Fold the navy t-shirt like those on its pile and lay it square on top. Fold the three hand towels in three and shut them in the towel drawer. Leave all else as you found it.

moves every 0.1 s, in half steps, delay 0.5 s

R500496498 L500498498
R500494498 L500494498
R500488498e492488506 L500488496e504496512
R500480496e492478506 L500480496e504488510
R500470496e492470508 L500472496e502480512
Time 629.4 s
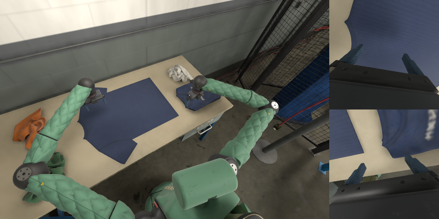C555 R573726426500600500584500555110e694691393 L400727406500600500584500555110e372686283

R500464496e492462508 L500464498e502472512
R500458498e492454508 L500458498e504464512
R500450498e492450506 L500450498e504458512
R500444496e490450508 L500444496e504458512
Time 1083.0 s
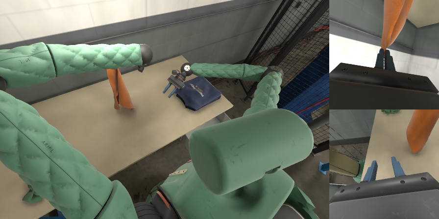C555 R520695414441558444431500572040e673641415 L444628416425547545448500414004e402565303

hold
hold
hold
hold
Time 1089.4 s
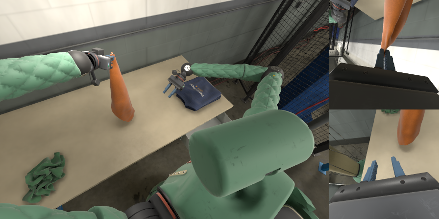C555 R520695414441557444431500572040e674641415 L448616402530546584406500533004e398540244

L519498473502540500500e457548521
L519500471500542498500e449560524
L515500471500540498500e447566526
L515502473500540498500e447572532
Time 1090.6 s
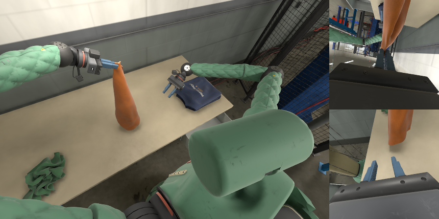C555 R520695414441558444431500572040e673641415 L456619389580548536459500591004e385557250

L500518496500506500500
L500508496
hold
hold
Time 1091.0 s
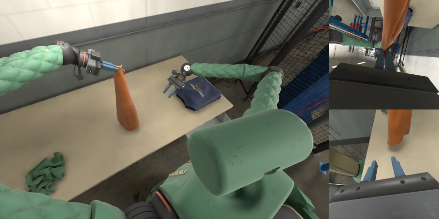C555 R520695414441558444431500572040e674641415 L457624389585547521475501597004e380568256

hold
hold
hold
hold
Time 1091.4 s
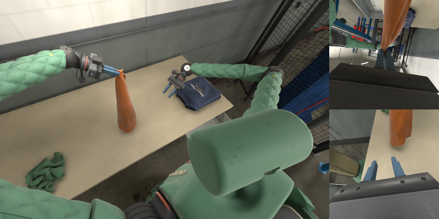C555 R520695413441558444431500572040e674641415 L457629388587547518480501598004e379571259

hold
hold
hold
hold
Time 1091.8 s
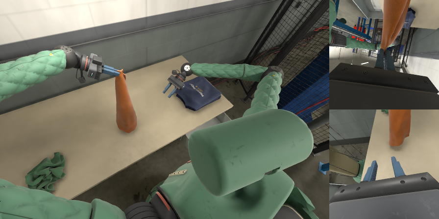C555 R520695414441558444431500572040e674641415 L457629388586547518480501598004e379571259

hold
hold
hold
hold
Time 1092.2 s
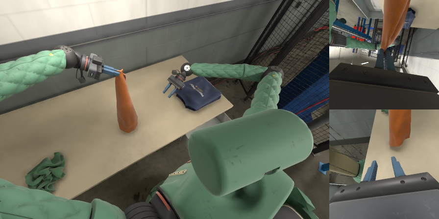C555 R520695414441558444431500572040e674641415 L457629388586547518480501598004e379571259

hold
hold
hold
hold
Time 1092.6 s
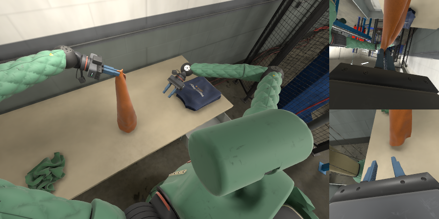C555 R520695414441558444431500572040e674641415 L457629388586547518480501598004e379571259

hold
hold
hold
hold
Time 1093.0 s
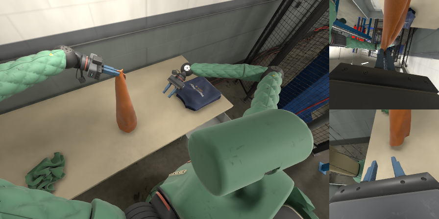C555 R520695414441558444431500572040e674641415 L457629388586547518480501598004e379571259

hold
hold
hold
hold
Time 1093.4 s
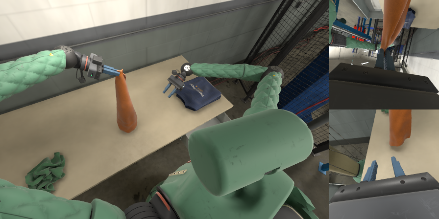C555 R520695414441558444431500572040e674641415 L457629388586547518480501598004e379571259

hold
hold
hold
hold
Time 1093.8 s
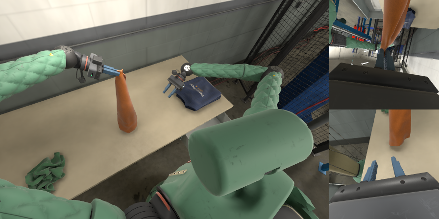C555 R520695414441558444431500572040e674641415 L457629388586547518480501598004e379571259

hold
hold
hold
hold
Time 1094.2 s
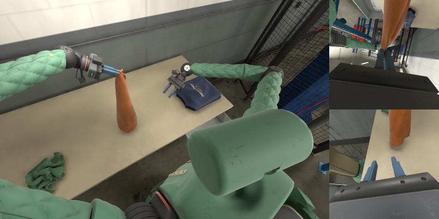C555 R520695414441558444431500572040e674641415 L457629388586547518480501598004e379571259

hold
hold
hold
hold
hold
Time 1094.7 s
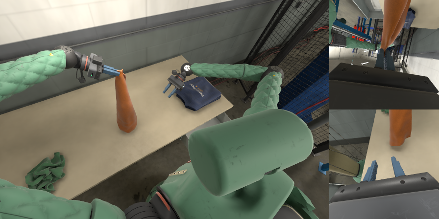C555 R520695414441558444431500572040e674641415 L457629388586547518480501598004e379571259

R494494502500498500500
R484492509498494500497
R471488519498490502500
R457484529496486502500
R441480536496482504500e408510551
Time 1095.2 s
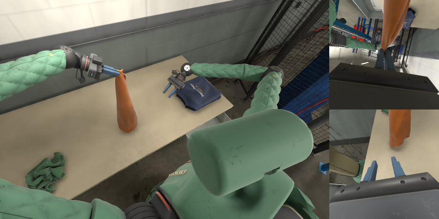C555 R520695414441558444431500572040e674641415 L457629388586547518480501598004e379571259

R425474541494476504495
R415470537494472504500
R413470529492470506500
R412468515492470506500e360518547
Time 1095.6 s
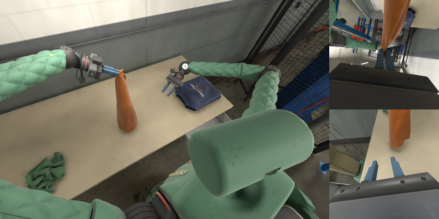C555 R516694416443557441428500569037e669642418 L457629388586547518480501598004e379571259

R420470501492470504496e367514537
R420468487492468504500e363512531
R421472479494468502500e359510525
R417472469494468502500e353508519
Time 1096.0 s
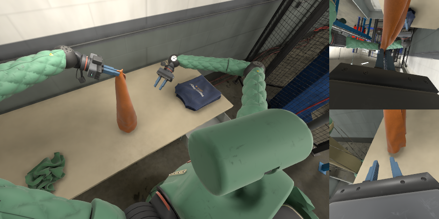C555 R502689425452552429417501556032e649644428 L456629389586547518480501598004e379571259

R413472463492468502497e348510511
R415474459492470500500e350508503
R418478457494472500500e360510495
R435482460496478502500e380508492
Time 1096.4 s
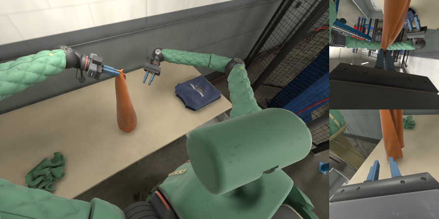C555 R484683427469546417406500535028e623646436 L457629389586547518480501598004e379571259

R449484464496482502500e402508489
R467488475498488500500
R481490485498492500500
hold
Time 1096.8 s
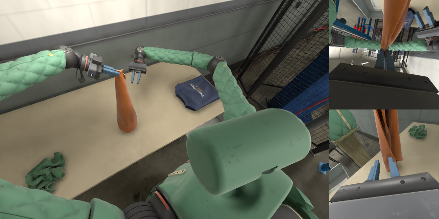C555 R465678420489540409401501512025e595647439 L456629388586547518480501598004e379571259

R502498496
hold
hold
R502496500
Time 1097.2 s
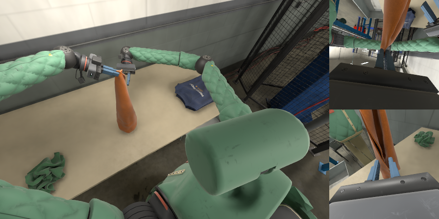C555 R453675413502538407400500498025e577647437 L456629388587547518480501598004e379571258

hold
hold
hold
hold
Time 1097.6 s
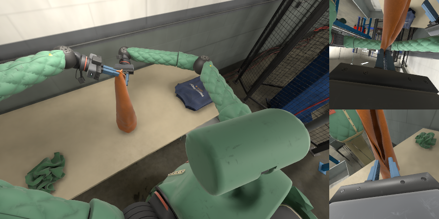C555 R452675412503537407400500496025e575647437 L456629388587547518480501598004e379571258

hold
R506488492500500500497
R509478484500500500493
R511466476
R513460472e500490500
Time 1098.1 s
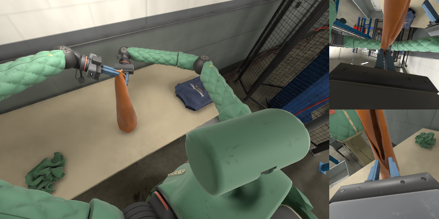C555 R452675412503537407400500497025e575647437 L456629388587547518480501598004e379571258

R513462474e498488500
R509472480e492490500
R506486490e488500498
R504492498500500500497e486510496
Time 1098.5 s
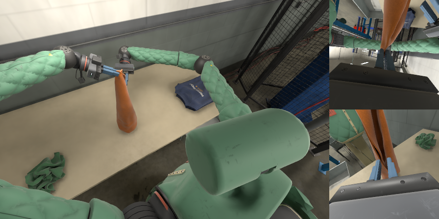C555 R453672410503537407400500497018e576647437 L456629388587547518480501598004e379571258

Re486510496
hold
hold
hold
